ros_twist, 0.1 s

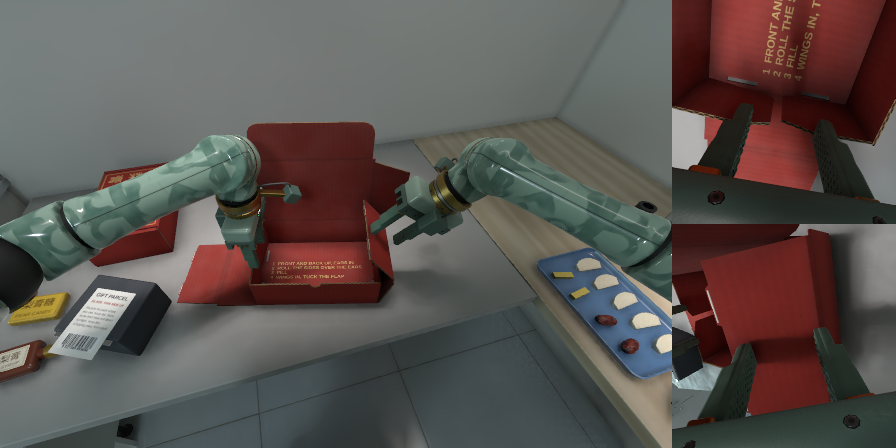R 501 -99 129, 8 60 -80, 4 -80 -59, 48. L 493 156 86, 0 1 -100, -100 1 0, 50. Base. Head 0 48. Camera 146 -1 547, 67 0 -74, 0 -100 0

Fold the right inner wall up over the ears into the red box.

right_twist: {linear: {x: 0.000, y: 0.057, z: -0.102}, angular: {x: -0.31, y: -0.05, z: -0.05}}
right_gripper: {position: 0.075}
left_twist: {linear: {x: 0.000, y: 0.000, z: 0.000}, angular: {x: 0.00, y: 0.00, z: 0.00}}
left_gripper: {position: 0.051}
cmd_vel: {linear: {x: 0.000, y: 0.000}, angular: {z: 0.00}}
head: {pan: 0.00, tilt: 0.00}
